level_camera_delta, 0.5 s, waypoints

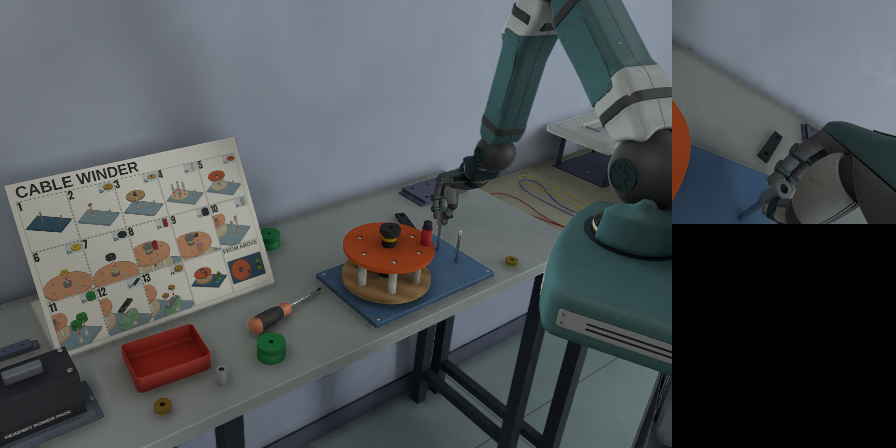R 260 684 1257, -9 100 1, -28 -4 96, 9, tips 15 34 123, 23 58 125, 6 57 125. Base. Camera 787, 2 49 87, 100 -3 0

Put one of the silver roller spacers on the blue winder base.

R499513499500500500491t502516494i498490496m500492496 B500500500
